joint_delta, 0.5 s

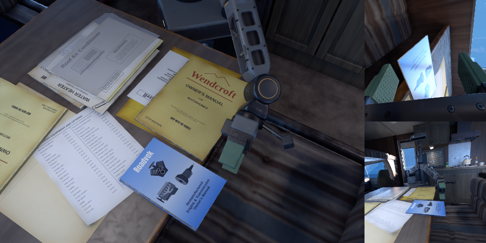R joints -92 65 53 89 -39 22, 155 745 59, 61 71 -35, 26 25 93, 94. Torso joints 329. Camera 340 1036 734, -13 -53 -84, -97 24 0

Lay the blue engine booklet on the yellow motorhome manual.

R530607341537532402500
